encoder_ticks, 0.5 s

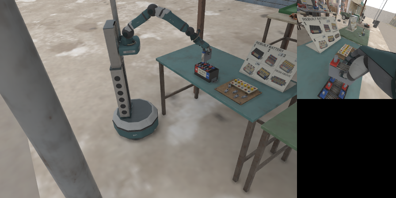R joints 24 46 77 14 39, 746 -273 1081, 35 26 -90, 58 -81 -1, 22, tips 14 26 124, 23 62 126, 5 63 126. Torso joints 730. Base. Camera 293 -1965 1919, -4 79 -61, 100 -1 -9
2324,2569,2921,2205,2489,22,14,26,124,23,62,126,5,63,126,730,0,0,2048

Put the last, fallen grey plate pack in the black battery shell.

2366,2732,2658,2300,2493,7,19,54,114,20,43,117,5,53,121,730,0,0,2048
